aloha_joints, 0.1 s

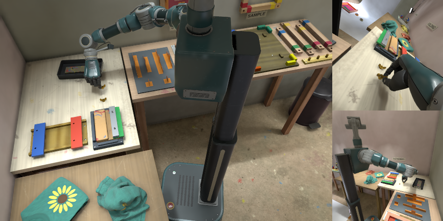R joints 58 44 -78 59 122 -76 -106, 524 -215 52, -3 13 -99, -28 95 13, 0, tips 15 38 123, 18 51 124, 7 45 63, -10 42 56, -22 42 51. Torso joints 836. Base. Camera 60 687 1005, 9 -63 -77, -99 -12 -1
[1.011, 0.776, -1.366, 1.034, 2.129, -1.323, -1.851, 0.00, 0.015, 0.038, 0.123, 0.018, 0.051, 0.124, 0.007, 0.045, 0.063, -0.010, 0.042, 0.056, -0.022, 0.042, 0.051, 0.836, 0.000, 0.000, 0.000]

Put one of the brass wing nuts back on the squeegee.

[1.077, 0.775, -1.389, 1.101, 2.112, -1.413, -1.867, 0.00, 0.017, 0.056, 0.117, 0.020, 0.034, 0.116, 0.007, 0.045, 0.063, -0.011, 0.042, 0.056, -0.022, 0.042, 0.051, 0.836, 0.000, 0.000, 0.000]
